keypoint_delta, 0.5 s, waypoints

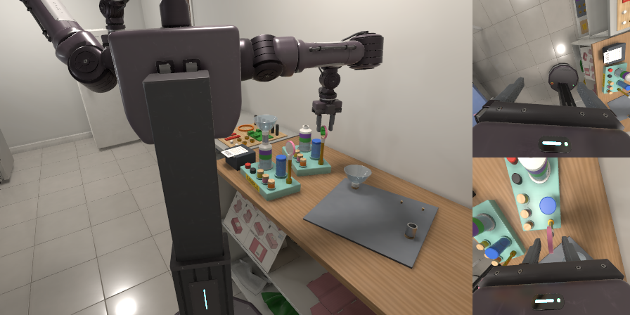R 362 448 1153, 0 100 0, 99 0 11, 42. L -452 157 1167, 0 100 0, 99 0 12, 110. Base. Camera 662, -2 44 90, 100 5 0

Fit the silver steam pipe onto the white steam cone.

R503468495500501498500501498 L500500500500500501500501501 B500500500
